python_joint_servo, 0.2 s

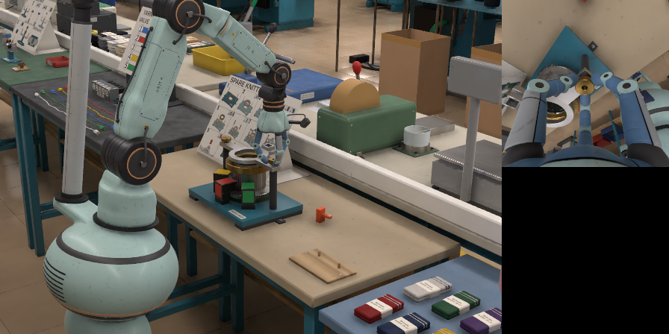R joints 3 9 112 0 50 167, 409 -21 182, 0 0 -100, -99 -17 0, 23, tips 0 -20 145, 17 9 146, -17 10 146. Torso joints 260. Base. Camera -891 -1615 937, 57 74 -35, 79 -61 0
arm.servo_j([0.049, 0.161, 1.963, 0.004, 0.864, 2.918])
arm.gripper.move(0.023)
arm.move_thumb(0.000, -0.020, 0.145)
arm.move_index(0.017, 0.009, 0.146)
arm.move_middle(-0.017, 0.010, 0.146)
torso.move(0.260)
base.move(0.000, 0.000, 0.000)

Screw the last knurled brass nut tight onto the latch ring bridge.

arm.servo_j([0.047, 0.162, 1.959, 0.004, 0.867, 2.924])
arm.gripper.move(0.008)
arm.move_thumb(0.001, -0.014, 0.143)
arm.move_index(0.008, 0.005, 0.142)
arm.move_middle(-0.009, 0.003, 0.141)
